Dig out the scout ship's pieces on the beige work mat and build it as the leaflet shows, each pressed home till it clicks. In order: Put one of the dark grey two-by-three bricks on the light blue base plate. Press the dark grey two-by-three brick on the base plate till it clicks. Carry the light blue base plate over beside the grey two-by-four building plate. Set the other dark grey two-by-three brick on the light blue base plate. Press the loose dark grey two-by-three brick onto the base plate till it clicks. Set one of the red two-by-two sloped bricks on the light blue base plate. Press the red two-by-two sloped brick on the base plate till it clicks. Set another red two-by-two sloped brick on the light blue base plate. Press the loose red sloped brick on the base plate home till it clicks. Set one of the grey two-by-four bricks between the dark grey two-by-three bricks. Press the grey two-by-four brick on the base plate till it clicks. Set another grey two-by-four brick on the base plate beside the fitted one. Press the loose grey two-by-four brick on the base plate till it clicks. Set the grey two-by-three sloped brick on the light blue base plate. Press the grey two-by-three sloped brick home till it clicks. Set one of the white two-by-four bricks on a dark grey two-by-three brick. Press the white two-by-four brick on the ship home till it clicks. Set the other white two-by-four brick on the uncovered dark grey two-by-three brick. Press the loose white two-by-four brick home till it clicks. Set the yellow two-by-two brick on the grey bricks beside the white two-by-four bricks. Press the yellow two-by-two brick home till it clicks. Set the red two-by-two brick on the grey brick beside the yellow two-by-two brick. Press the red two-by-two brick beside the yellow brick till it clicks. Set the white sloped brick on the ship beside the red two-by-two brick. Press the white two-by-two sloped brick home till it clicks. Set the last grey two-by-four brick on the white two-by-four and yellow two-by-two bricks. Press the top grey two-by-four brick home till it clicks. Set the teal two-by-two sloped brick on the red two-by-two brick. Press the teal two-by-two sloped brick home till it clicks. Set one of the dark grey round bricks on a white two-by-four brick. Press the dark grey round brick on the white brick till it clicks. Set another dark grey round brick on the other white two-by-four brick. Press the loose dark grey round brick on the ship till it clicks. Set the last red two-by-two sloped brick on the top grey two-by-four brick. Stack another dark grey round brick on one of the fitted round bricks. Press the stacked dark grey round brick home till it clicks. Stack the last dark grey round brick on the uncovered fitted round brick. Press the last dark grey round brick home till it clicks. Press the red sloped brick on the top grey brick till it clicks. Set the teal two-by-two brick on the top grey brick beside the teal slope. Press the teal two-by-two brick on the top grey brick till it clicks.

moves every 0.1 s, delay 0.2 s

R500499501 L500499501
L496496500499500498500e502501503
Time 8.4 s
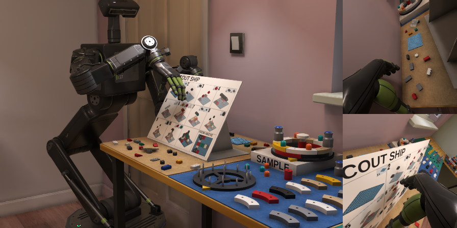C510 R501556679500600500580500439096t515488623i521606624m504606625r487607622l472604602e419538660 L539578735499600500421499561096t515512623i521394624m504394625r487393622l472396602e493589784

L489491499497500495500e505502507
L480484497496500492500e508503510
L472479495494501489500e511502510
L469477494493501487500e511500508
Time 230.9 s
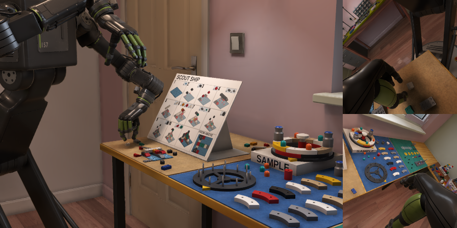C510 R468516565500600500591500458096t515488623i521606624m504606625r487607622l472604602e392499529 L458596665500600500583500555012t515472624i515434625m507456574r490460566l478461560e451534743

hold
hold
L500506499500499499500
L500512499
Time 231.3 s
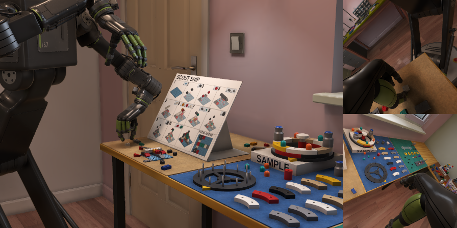C510 R468516564500600500591500458096t515488623i521606624m504606625r487607622l472604602e392499529 L457596666500600500583500555012t515472624i515434625m507456574r490460566l478461560e450534743

L500511500500499500500
L500507500
L499503500
L499501500
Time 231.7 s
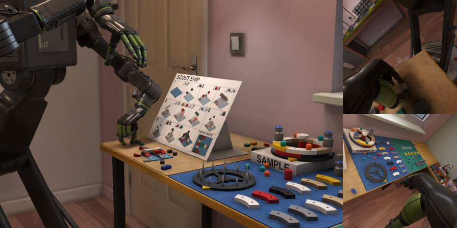C510 R468516565500600500591500458096t515488623i521606624m504606625r487607622l472604602e392499529 L457601666500600500583500556012t515472624i515434625m507456574r490460566l478461560e449536742

Lt501499500
Lt501494499i500503499m500500499r500500499l500500499
Lt501489497i501508498m500500497r500500497l501500497
Lt501486496i501512497
L499500500t501489497m500500497r500500497
Li501509498m500500497r500500497l501500497
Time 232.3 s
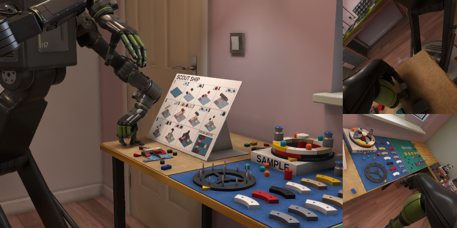C510 R468516564500600500591500458096t515488623i521606624m504606625r487607622l472604602e392499529 L457601666500600500583500556004t515466623i516439624m507456573r490460564l479461558e449536742

Lt501491498m500500497
Lt501490497m500500497r500500497
Lt501489497i502510497m500500497r500500497l500500498
L500499501m500500497l500500498
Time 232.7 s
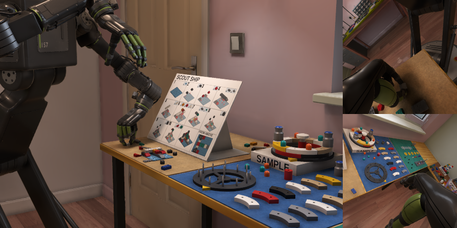C510 R468516564500600500591500458096t515488623i521606624m504606625r487607622l472604602e392499529 L457601666500600500583500556003t515466623i516440624m507456569r490460561l479461555e449536742

L500493501e504495501
L500487500m500500497r500499498l500499498
L502487496500496500500
L505489492500492500500
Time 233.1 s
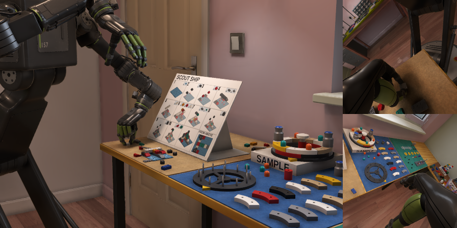C510 R468516564500600500591500458096t515488623i521606624m504606625r487607622l472604602e392499529 L458599666500600500583500556003t515465623i516439624m507456566r491460558l479461553e450534743

L509489488500487500500i501511497m500499498r499498499l500499499
L511489486500483500500
L511489485500481500500
L511489485500481499500
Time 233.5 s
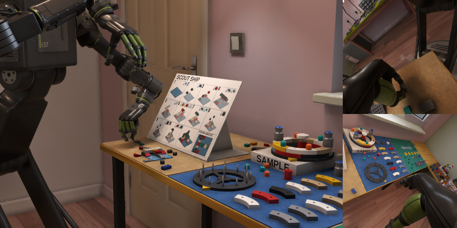C510 R468516564500600500591500458096t515488623i521606624m504606625r487607622l472604602e392499529 L461594662500600500573500568003t515465623i516439625m507455563r490459556l479459551e451534742

L511490486500481499500
L511491487500481499500
L510492487500481500500
L510493487500482500500
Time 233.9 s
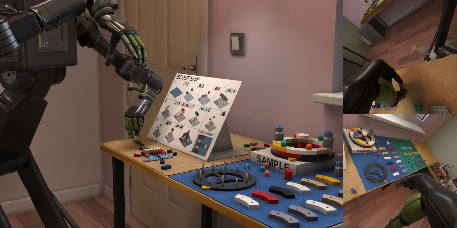C510 R468516564500600500591500458096t515488623i521606624m504606625r487607622l472604602e392499529 L466590656500600501551499586003t515465623i516439625m507455562r490458556l478459551e451535742

L509494488500482499500
L509494488500481499500
L509494489500481499500
L509495489500481500500t501489497i502512496r500499499l500499500
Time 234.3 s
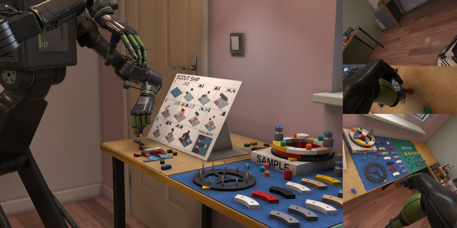C510 R468516564500600500591500458096t515488623i521606624m504606625r487607622l472604602e392499529 L471588650500600501525499597003t515465623i516440625m507455562r490458556l478459551e450536741

L508496489500481500500
L507497489501481499500
L507497490501481499500
L508497490500481500500
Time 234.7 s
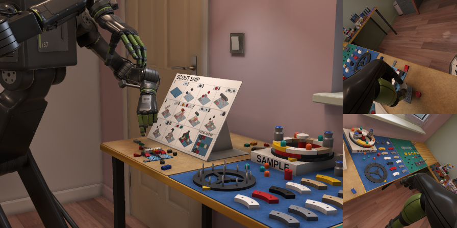C510 R468516564500600500591500458096t515488623i521606624m504606625r487607622l472604602e392499529 L475586645500600502497498600003t515466624i516440625m507455562r490457556l478458551e449540738

L508497490500481500500
L507497491500481500500
L506498491500481500500
L507499491500481500500
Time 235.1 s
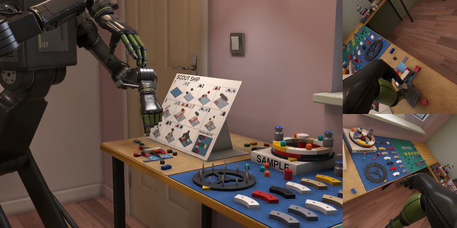C510 R468516564500600500591500458096t515488623i521606624m504606625r487607622l472604602e392499529 L479585641499600503468497595003t515465624i516440625m507455562r490457556l478458551e447544733

L507499491501482500500
L506499492501482500500
L506499492500481500500
L506499492500481500500
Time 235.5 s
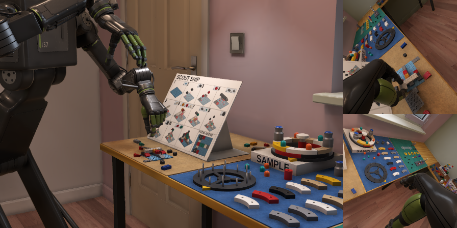C510 R468516564500600500591500458096t515488623i521606624m504606625r487607622l472604602e392499529 L482585637497600503444496582003t515465624i516440625m507455562r490457556l478458551e444550725

L506499492500481500500
L505500492500481500500
L505501492500481500500
L505501492500482499500
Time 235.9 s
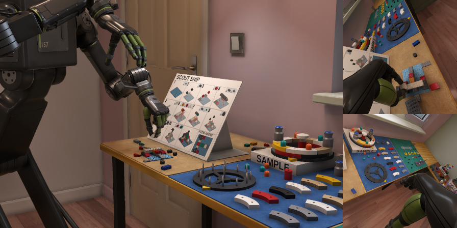C510 R468516564500600500591500458096t515488623i521606624m504606625r487607622l472604602e392499529 L485585633496600502422496563003t515465624i516440625m507455562r490457556l478458551e441554716

L505500493500482499500
L504501493500481500500
L504501493500481500500
L503501493500481499500
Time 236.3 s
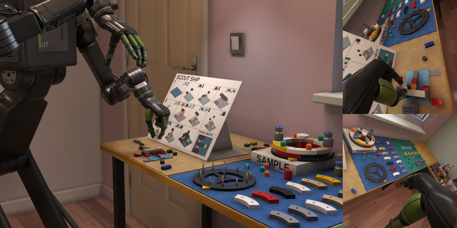C510 R468516564500600500591500458096t515488623i521606624m504606625r487607622l472604602e392499529 L487586629496600501408496539003t515465624i516440625m507455562r490457556l478458551e438557706

L503502494500481499500e503499482
L503503494500482499500e507497484
L503503495500482499500e502499481
L502503494499481499500
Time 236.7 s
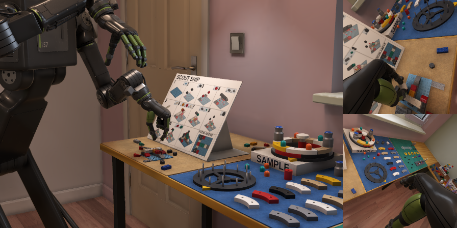C510 R468516564500600500591500458096t515488623i521606624m504606625r487607622l472604602e392499529 L489587626496600500401496511003t515465624i516440625m507455562r490457556l478458551e438558697

L501503495500481499500
L501504495500481499500
L500505495500482499500
L500505496500482499500
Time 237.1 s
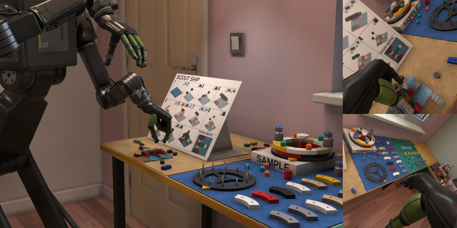C510 R468516564500600500591500458096t515488623i521606624m504606625r487607622l472604602e392499529 L490589623498600499402498483003t515465624i516440625m507455562r490457556l478458551e436558687

L499505497500481499500e505493482
L499506498501482499500e513490486
L500505499501485499500e514491489
L499503499500489500500e510493492
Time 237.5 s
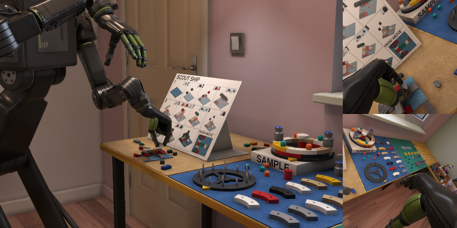C510 R468516564500600500591500458096t515488623i521606624m504606625r487607622l472604602e392499529 L490592621499600499410499456003t515465624i516440625m507455562r490457556l478458551e437555679

hold
L499499501500499500500
hold
hold
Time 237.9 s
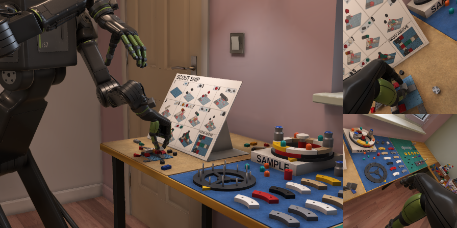C510 R468516564500600500591500458096t515488623i521606624m504606625r487607622l472604602e392499529 L490593621500600500417500444003t515465624i516440625m507455562r490457556l478458551e439553678

L498501499501501499500e504498499
L498503498e506497499
L499505499501501499500e505497500
L499505501e504498501
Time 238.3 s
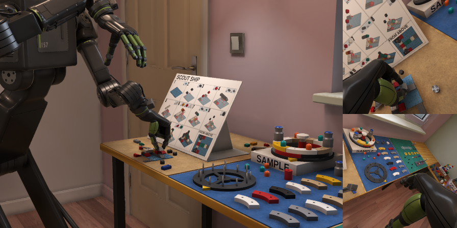C510 R468516564500600500591500458096t515488623i521606624m504606625r487607622l472604602e392499529 L490594620501600501416501445003t515465624i516440625m507455562r490457556l478458551e441553678

L499505502
L499504503
L498503503
L499502502
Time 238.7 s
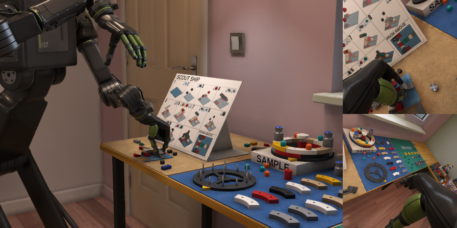C510 R468516564500600500591500458096t515488623i521606624m504606625r487607622l472604602e392499529 L489597620501600502416502446003t515465624i516440625m507455562r490457556l478458551e441553678

hold
hold
L499500501t501492498i502509497
L499499501t500497499i500503499
Lt500501500i500499500
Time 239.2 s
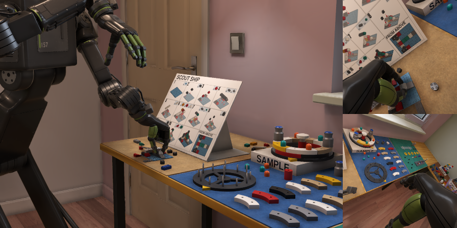C510 R468516564500600500591500458096t515488623i521606624m504606625r487607622l472604602e392499529 L489597620502600502416502446003t515465624i516440625m507455562r490457556l478458551e441553679

Lt500503500i499497500
L499497501t500503500i500497500
L499495501
L500492501499500501500t500503500m500500502r500501502l500501501
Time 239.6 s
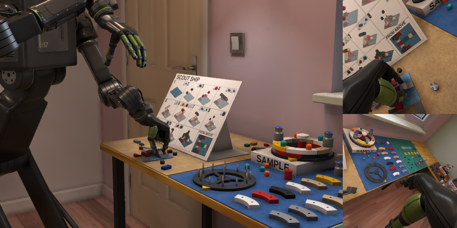C510 R468516564500600500591500458096t515488623i521606624m504606625r487607622l472604602e392499529 L489597620501600502416502446007t515468624i515437625m507455562r490457556l478458551e441553679

L500490501498500501500i500499500m500501507r500501504l500502504
L494492497t500503500m500502508r500502507l501503504
L489496493i499499501m499501507l501502505
L491498494m499500505r500501503l501500503
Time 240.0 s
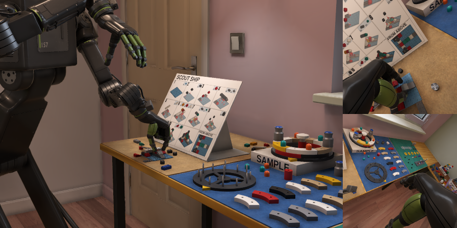C510 R468516564500600500591500458096t515488623i521606624m504606625r487607622l472604602e392499529 L489594620500600500416500446010t515471624i516435625m507456566r490458558l478460553e441553678

Lm500500502r500500502l500500503
L499499501500500501500t500500501m500500502r500500502l500500503
Lm500500502r500500502l500500502
Li500500499r500500502l501500502
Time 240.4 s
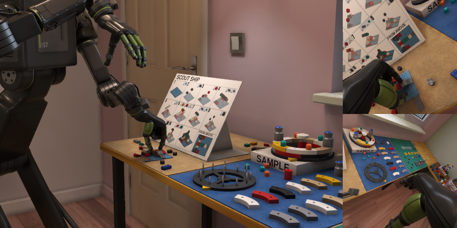C510 R468516564500600500591500458096t515488623i521606624m504606625r487607622l472604602e392499529 L486594618500600500416500446012t515472624i515434626m506457572r490459563l478461557e440553677

L498501500
L497503500r500500501
L496509500e503499501
L497514500e507498502
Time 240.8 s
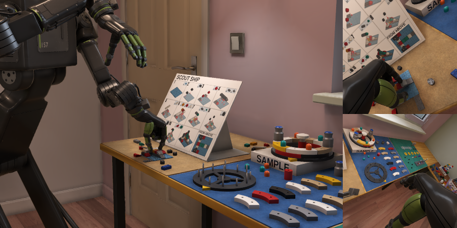C510 R468516564500600500591500458096t515488623i521606624m504606625r487607622l472604602e392499529 L486594618500600500416500446012t515472625i515435625m506457574r490459565l479461560e440553677

L497516501i500499501e504499502
L496519502
L497519504
L497518506i500499502
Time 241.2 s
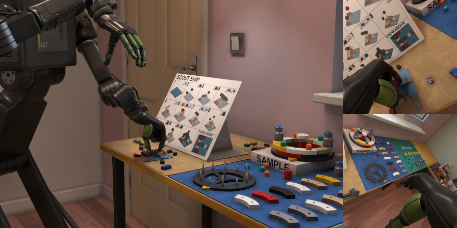C510 R468516565501600500591499458096t515488623i521606624m504606625r487607622l472604602e392499529 L485596618502600500416502445012t515472625i515434624m506457574r490459566l479461560e442552677

L498510504i500498502
L498501501
L498495500i499496502
L499492501
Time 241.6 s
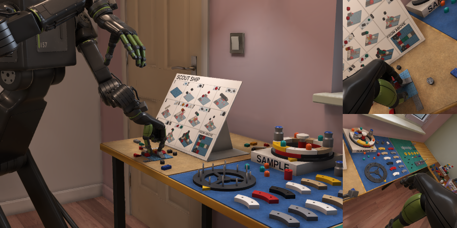C510 R468516564500600500591500458096t515488623i521606624m504606625r487607622l472604602e392499529 L486595618502600500416502445011t515472625i515436625m506457574r490459566l479461560e442552677

L500492502
Li500501499
L499498501i500502499
hold
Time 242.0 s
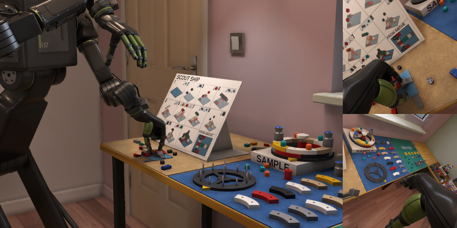C510 R468516564500600500591500458096t515488623i521606624m504606625r487607622l472604602e392499529 L486593618500600500416500446013t515472625i515432627m506457574r490459566l479461560e443552678

L499499502t500505500i500496500
L498498507500504500500t500508500i500493500
L496497512500508500500
L494497519500513500500
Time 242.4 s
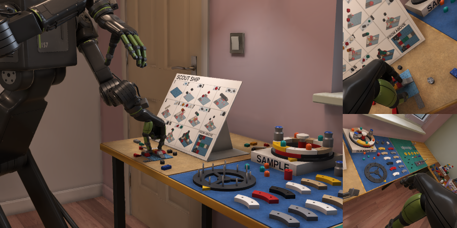C510 R468516564500600500591500458096t515488623i521606624m504606625r487607622l472604602e392499529 L485593619500600500415500447018t515476625i515430626m506457574r490459566l479461560e443552679

L492497524500517500500
L492498527500519500500e506503544
L492498526500519500500e506500544
L491498526500518500500e504497544
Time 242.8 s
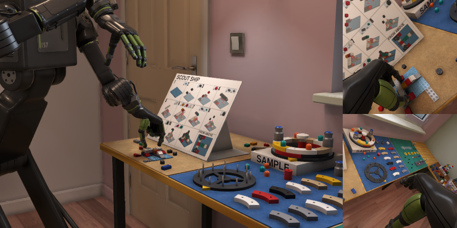C510 R468516564500600500591500458096t515488623i521606624m504606625r487607622l472604602e392499529 L482592628500600500405500469024t515480625i515427626m506457574r490459566l479461560e444555695

L491498526500518500500
L492499526500518500500
L492499526500518500500
L492500526500519500500
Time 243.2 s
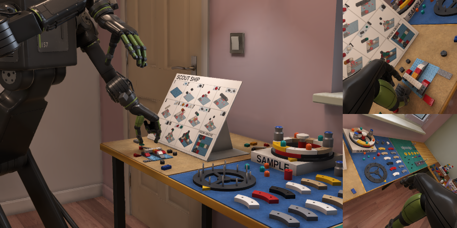C510 R468516564500600500591500458096t515488623i521606624m504606625r487607622l472604602e392499529 L478592639500600500400500496024t515480625i515427626m506457574r490459566l479461560e445553714

L492500526500519500500
L492500525500518500500
L491501525500518501500
L491502525500518501500
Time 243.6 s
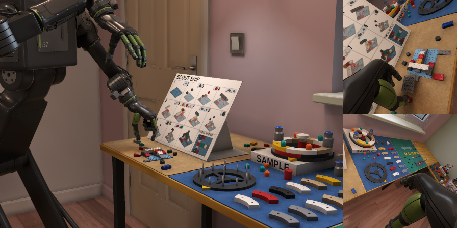C510 R468516564500600500591500458096t515488623i521606624m504606625r487607622l472604602e392499529 L475592650500600500403500524024t515480625i515427626m506457574r490459566l479461560e445546733

L491502526500519500500e503469538
L491502525500519500500e503466535
L492502525500518500500
L492502525500518500500
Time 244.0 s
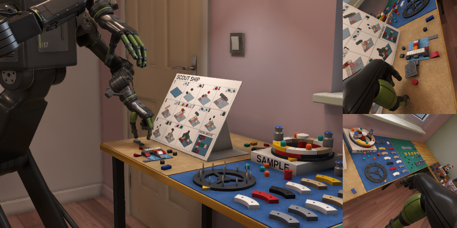C510 R468516564500600500591500458096t515488623i521606624m504606625r487607622l472604602e392499529 L471593661500600500413500550024t515480625i515427626m506457574r490459566l479461560e445533749

L491503525500519500500
L491504525500519500500
L492504524500517500500
L493503520500514501500
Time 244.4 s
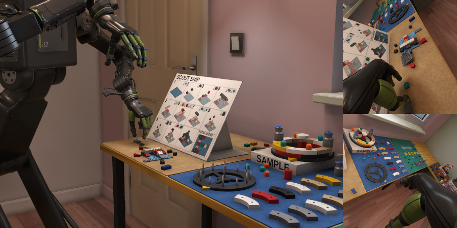C510 R468516565500600500591500458096t515488623i521606624m504606625r487607622l472604602e392499529 L468595672500600500431500572024t515480625i515427626m506457574r490459566l479461560e444518761

L495502514500510501500
L497501507500506500500
hold
hold
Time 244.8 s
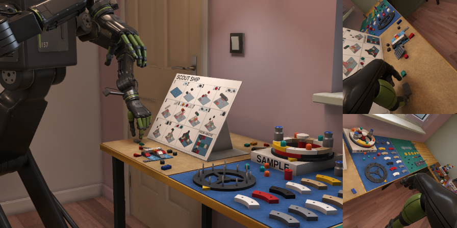C510 R468516565500600500591500458096t515488623i521606624m504606625r487607622l472604602e392499529 L465596678500600500443499582024t515480625i515427626m506457574r490459566l479461560e444510764

hold
hold
hold
L499499499
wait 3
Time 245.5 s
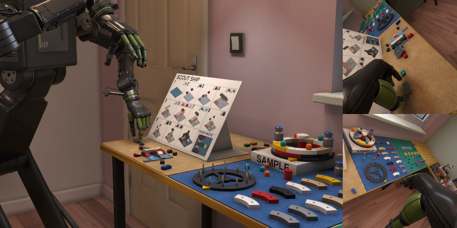C510 R468516565500600500591500458096t515488623i521606624m504606625r487607622l472604602e392499529 L465596678500600500443500582024t515480625i515427626m506457574r490459566l479461560e444510764

L498506500
L497511500500499500500
L498511500
L499508500
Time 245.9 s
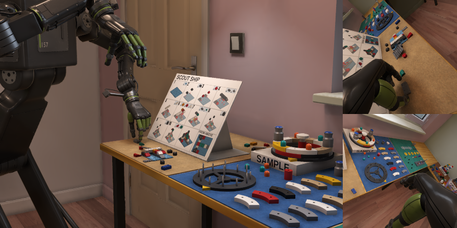C510 R468516565500600500591500458096t515488623i521606624m504606625r487607622l472604602e392499529 L465599678500600500443500582024t515480625i515427626m506457574r490459566l479461560e443512764

hold
hold
L499501501500500500500t501493500i500506500
hold
L499500501i500506500
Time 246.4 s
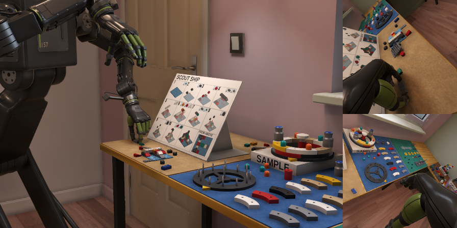C510 R468516565500600500591500458096t515488623i521606624m504606625r487607622l472604602e392499529 L465601678500600500443500582023t514480625i515427626m506457574r490459566l479461560e443513763

Lt500493499i500507499
Lt500497499i500503499
Lt500492498i501508498m500500499r500500499l500500499
Lt501487497i502513497m500500497r500500497l500500497
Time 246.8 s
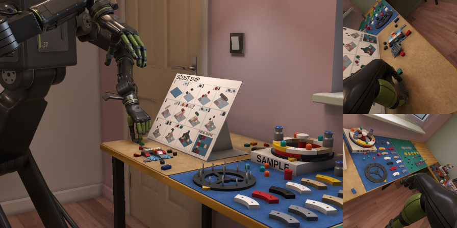C510 R468516565500600500591500458096t515488623i521606624m504606625r487607622l472604602e392499529 L465601678500600500443500582016t515476625i515432626m506457574r490459566l479461560e443513763

Lt501484496i502516496
Lm500500497r500500497
Lm500500497r500500497l501499497
Lm500500497
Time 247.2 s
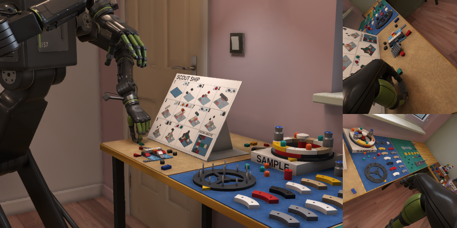C510 R468516565500600500591500458096t515488623i521606624m504606625r487607622l472604602e392499529 L465601678500600500443500582015t515474624i515433625m506457571r490460563l479461557e443513763

Lm500500497r500500497
Lm500500497r500499497l500500498
L499499500
L499493500m500500497r500499497l500500498
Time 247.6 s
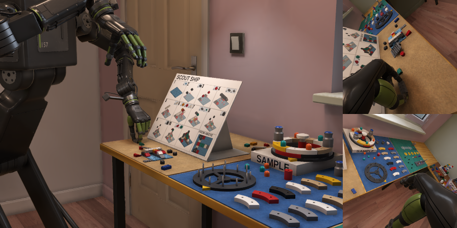C510 R468516565500600500591500458096t515488623i521606624m504606625r487607622l472604602e392499529 L465601678500600500443500582015t515474624i515433625m507457568r490460560l479460554e443513763

L500487498
L503487490501500500500
L507490479502501501500m500499498r499499499l500499499
L513491465503501502500
